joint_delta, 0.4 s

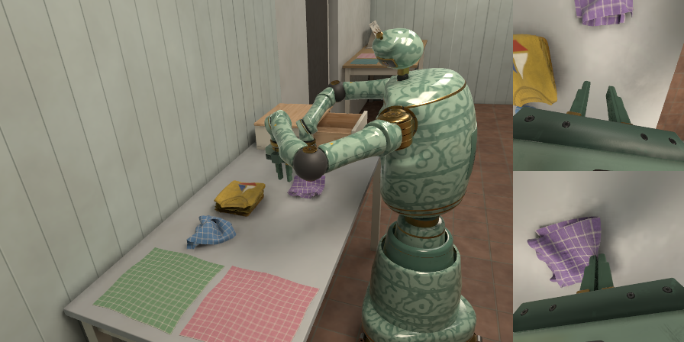R joints 99 8 -103 94 113 -89 108, 448 28 831, -1 3 -100, 8 -100 -3, 2. L joints 96 61 -81 117 130 -112 -9, 452 262 933, -2 -8 -100, -98 20 0, 28. Torso joints 249. Base. Camera -48 1390 1558, 43 -79 -43, -90 -44 -9

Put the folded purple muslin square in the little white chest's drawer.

R562449516470587456535498 B500500500
